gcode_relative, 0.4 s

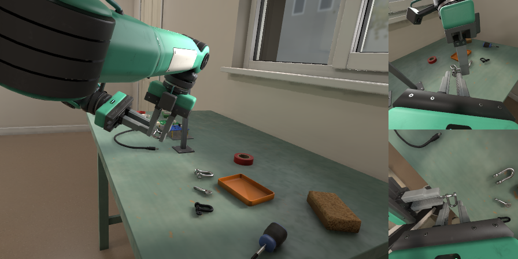R 670 -197 117, -23 23 -95, 67 -67 -32, 23. L 668 -151 124, 66 -66 -36, -75 -55 -36, 16. Camera 356 -724 301, 61 75 -26, 78 -62 8

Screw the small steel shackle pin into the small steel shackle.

T1 G91 G1 X0.0 Y-0.1 Z0.0 A0.0 B0.0 C0.0 S0.0
T2 G91 G1 X-0.9 Y-1.1 Z-0.4 A-32.2 B37.0 C7.9 S15.9
